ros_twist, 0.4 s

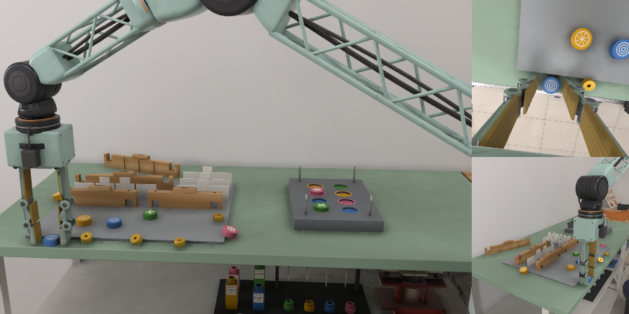R 931 411 31, 0 0 -100, -80 -60 0, 54. Base. Camera -81 958 530, 62 -73 -29, -76 -65 0

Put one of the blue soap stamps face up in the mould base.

twist: {linear: {x: 0.000, y: -0.001, z: 0.000}, angular: {x: 0.00, y: 0.00, z: 0.00}}
gripper: {position: 0.023}
cmd_vel: {linear: {x: 0.000, y: 0.000}, angular: {z: 0.000}}
